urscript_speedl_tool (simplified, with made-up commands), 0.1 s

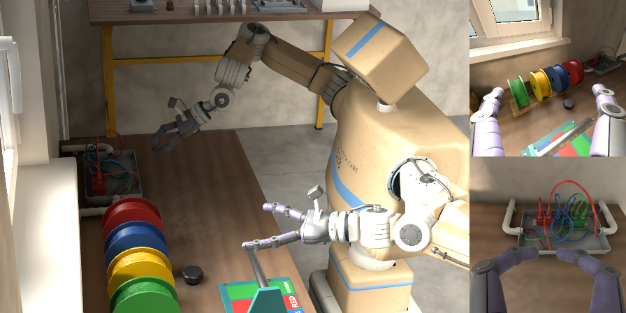R -184 967 1759, -79 60 -13, -16 0 99, 22, tips 0 -20 130, 0 19 131. L 85 842 1223, -93 22 29, 30 1 95, 126, tips 0 75 146, 0 -74 147. Base. Camera 1090, 2 49 87, 100 -4 0

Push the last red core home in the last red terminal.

halt
